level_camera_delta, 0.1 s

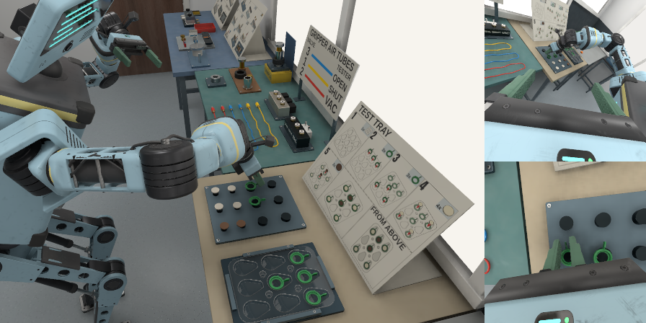R 52 704 783, 39 91 15, 35 0 -94, 17. L -313 438 1039, 65 35 -68, -59 -35 -73, 110. Base. Camera 735, 0 63 78, 100 0 0

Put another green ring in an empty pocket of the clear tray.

R500500500500500500483 L500500500 B500500500
